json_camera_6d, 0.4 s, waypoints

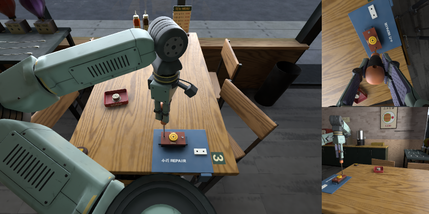R 13 18 500, 0 64 76, -40 70 -59, 30. Base. Head 0 50. Camera 597, 0 -64 -77
{"arm": {"position": [0.013, 0.018, 0.500], "rotation": [0.914, 0.309, -0.262, -0.405, 0.699, -0.589], "gripper": 0.030}, "base": [0.000, 0.000, 0.000], "head": [0.001, 0.872]}

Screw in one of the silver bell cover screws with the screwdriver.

{"arm": {"position": [0.015, 0.020, 0.501], "rotation": [0.201, 0.748, -0.633, -0.980, 0.155, -0.129], "gripper": 0.022}, "base": [0.000, 0.000, 0.000], "head": [0.000, 0.872]}
